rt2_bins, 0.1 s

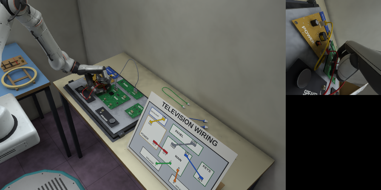R 607 87 48, 9 -65 -75, 99 -3 15, 0, tips 21 54 155, 27 77 158, 9 64 89, -15 61 79, -31 59 72. Base. Camera 105 -854 967, 47 58 -67, 78 -63 0

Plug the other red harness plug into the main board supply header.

0 128 128 127 128 128 128 255 128 128 128 128 128 128 128 128 128 128 128 128 128 128 128 128 128 128
